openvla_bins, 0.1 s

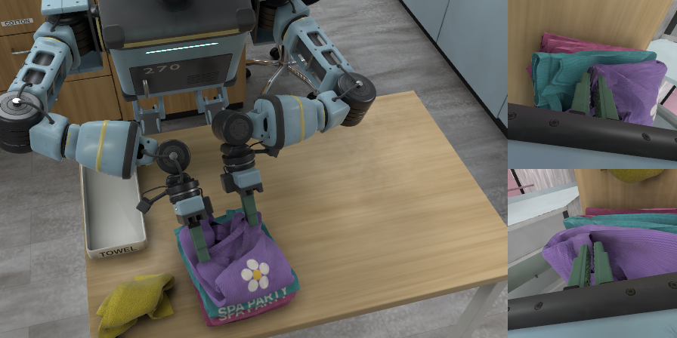R -103 176 1114, 29 96 2, -25 6 97, 7. L -5 109 1194, 19 94 29, 31 22 -92, 8. Base. Camera 1828, 1 -66 -75

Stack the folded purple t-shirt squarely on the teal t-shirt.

128 128 128 128 128 128 3 128 128 128 128 128 128 11 128 128 128
